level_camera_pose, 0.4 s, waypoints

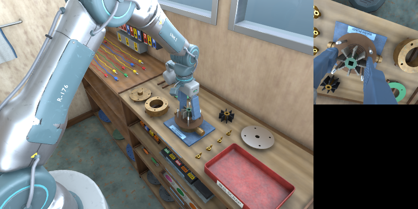R 65 580 667, -1 100 1, -58 -1 82, 63. Base. Camera 676, -5 64 77, 100 8 0
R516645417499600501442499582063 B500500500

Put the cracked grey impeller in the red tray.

R516640417500600500442500582040
